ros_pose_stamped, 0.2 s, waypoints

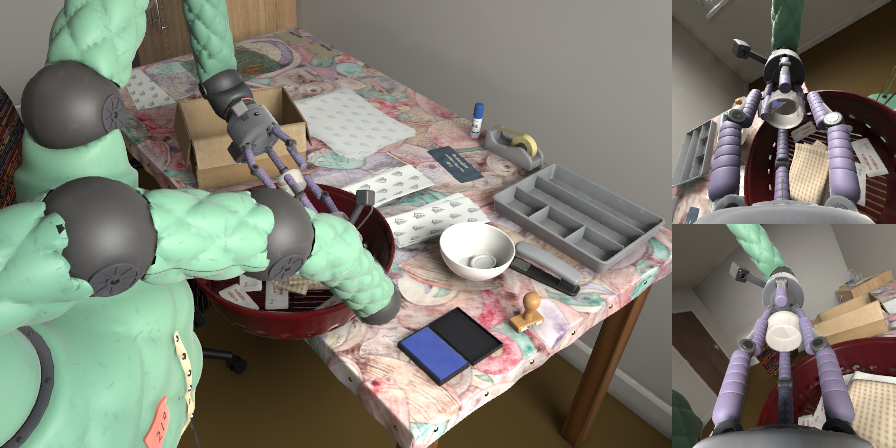R 256 414 263, -65 68 34, 72 69 1, 42. L 242 428 272, 66 -67 -34, -72 -69 -2, 60. Camera 447 -467 886, -11 78 -61, 99 14 1
right_pose: {position: {x: 0.2564, y: 0.4144, z: 0.2630}, orientation: {x: -0.222, y: -0.530, z: -0.325, w: 0.751}}
right_gripper: {position: 0.0421}
left_pose: {position: {x: 0.2422, y: 0.4283, z: 0.2715}, orientation: {x: 0.752, y: -0.324, z: 0.530, w: 0.219}}
left_gripper: {position: 0.0603}

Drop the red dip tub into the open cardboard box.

right_pose: {position: {x: 0.2564, y: 0.4145, z: 0.2629}, orientation: {x: -0.221, y: -0.530, z: -0.325, w: 0.751}}
right_gripper: {position: 0.0323}
left_pose: {position: {x: 0.2425, y: 0.4280, z: 0.2708}, orientation: {x: 0.752, y: -0.324, z: 0.530, w: 0.218}}
left_gripper: {position: 0.0202}
